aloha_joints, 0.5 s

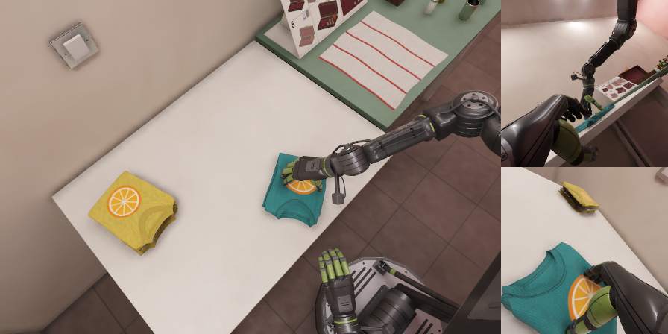R joints 71 23 -95 86 44 -48 49, 537 0 24, 1 1 -100, 85 52 1, 95, tips 15 -8 124, 21 101 125, 3 102 125, -13 100 122, -28 100 105. L joints -21 43 -39 109 39 34 -20, 320 105 13, 71 -50 -50, -42 28 -87, 60, tips 15 -10 124, 21 -84 125, 4 -84 125, -13 -85 121, -28 -87 109. Torso joints 434. Base. Camera 367 337 942, 33 -26 -91, -70 -72 -4
[-0.373, 0.754, -0.689, 1.905, 0.679, 0.599, -0.341, 0.62, 0.015, -0.010, 0.124, 0.021, -0.084, 0.125, 0.004, -0.084, 0.125, -0.013, -0.085, 0.121, -0.028, -0.087, 0.109, 1.232, 0.393, -1.655, 1.508, 0.776, -0.841, 0.854, 0.99, 0.015, -0.008, 0.124, 0.021, 0.101, 0.125, 0.003, 0.102, 0.125, -0.013, 0.100, 0.122, -0.028, 0.100, 0.105, 0.434, 0.000, 0.000, 0.000]

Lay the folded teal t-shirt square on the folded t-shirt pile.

[-0.372, 0.754, -0.689, 1.905, 0.679, 0.599, -0.340, 0.62, 0.015, -0.010, 0.124, 0.021, -0.084, 0.125, 0.004, -0.084, 0.125, -0.013, -0.085, 0.121, -0.028, -0.086, 0.109, 1.255, 0.426, -1.690, 1.524, 0.893, -0.747, 0.673, 0.76, 0.015, 0.009, 0.127, 0.021, 0.093, 0.128, 0.004, 0.097, 0.126, -0.013, 0.096, 0.122, -0.028, 0.097, 0.107, 0.434, 0.000, 0.000, 0.000]
